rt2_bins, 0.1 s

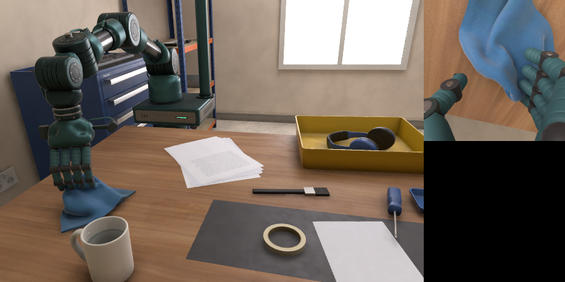R 802 103 79, 3 1 -100, 92 39 3, 70, tips 0 -46 144, 35 43 147, 12 43 147, -12 42 147, -35 42 147. Camera 1375 607 436, -89 -25 -38, -26 97 -4

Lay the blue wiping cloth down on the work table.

0 122 127 144 128 128 128 115 128 128 128 128 128 128 128 128 128 128 128 128 128 128 128
